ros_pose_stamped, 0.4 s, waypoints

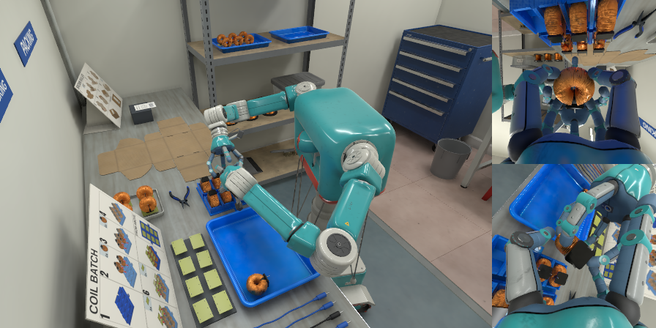R 460 120 976, -8 79 -61, 99 11 1, 76, tips 0 -44 123, 95 0 110, 0 45 123, -96 0 109. L 456 138 971, 9 -86 -50, 66 43 -62, 56, tips 0 36 123, 35 0 123, 0 -33 122, -34 0 123. Base. Camera 510 957 1604, -11 -81 -58, -99 15 -2
right_pose: {position: {x: 0.4598, y: 0.1201, z: 0.9759}, orientation: {x: -0.598, y: -0.670, z: -0.296, w: 0.326}}
right_gripper: {position: 0.0760}
right_thumb: {thumb_x: 0.0000, thumb_y: -0.0443, thumb_z: 0.1226}
right_index: {index_x: 0.0949, index_y: 0.0000, index_z: 0.1098}
right_middle: {middle_x: 0.0000, middle_y: 0.0451, middle_z: 0.1231}
right_ring: {ring_x: -0.0959, ring_y: 0.0000, ring_z: 0.1086}
left_pose: {position: {x: 0.4558, y: 0.1378, z: 0.9711}, orientation: {x: 0.284, y: 0.819, z: -0.450, w: 0.214}}
left_gripper: {position: 0.0557}
left_thumb: {thumb_x: 0.0000, thumb_y: 0.0356, thumb_z: 0.1229}
left_index: {index_x: 0.0354, index_y: 0.0000, index_z: 0.1228}
left_middle: {middle_x: 0.0000, middle_y: -0.0335, middle_z: 0.1223}
left_ring: {ring_x: -0.0336, ring_y: 0.0000, ring_z: 0.1226}
base: {forward: 0.0000, left: 0.0000, turn_left: 0.000}

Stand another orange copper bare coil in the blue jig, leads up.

right_pose: {position: {x: 0.4593, y: 0.1303, z: 0.9679}, orientation: {x: -0.603, y: -0.667, z: -0.295, w: 0.324}}
right_gripper: {position: 0.0751}
right_thumb: {thumb_x: 0.0000, thumb_y: -0.0434, thumb_z: 0.1231}
right_index: {index_x: 0.0957, index_y: 0.0000, index_z: 0.1086}
right_middle: {middle_x: 0.0000, middle_y: 0.0440, middle_z: 0.1231}
right_ring: {ring_x: -0.0946, ring_y: 0.0000, ring_z: 0.1102}
left_pose: {position: {x: 0.4565, y: 0.1378, z: 0.9709}, orientation: {x: 0.285, y: 0.819, z: -0.450, w: 0.214}}
left_gripper: {position: 0.0413}
left_thumb: {thumb_x: 0.0000, thumb_y: 0.0170, thumb_z: 0.1171}
left_index: {index_x: 0.0084, index_y: -0.0020, index_z: 0.1128}
left_middle: {middle_x: -0.0020, middle_y: -0.0086, middle_z: 0.1124}
left_ring: {ring_x: -0.0077, ring_y: -0.0020, ring_z: 0.1126}
